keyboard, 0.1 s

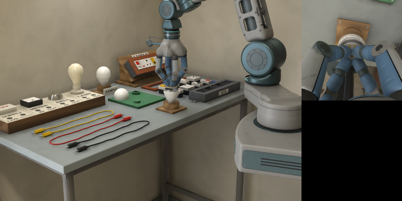R 73 408 1578, 0 100 0, 98 0 22, 9, tips 0 -14 157, 14 0 157, 0 14 158, -14 0 157. Camera 1368, 0 29 96, 100 1 0

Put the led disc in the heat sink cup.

> f4 x9
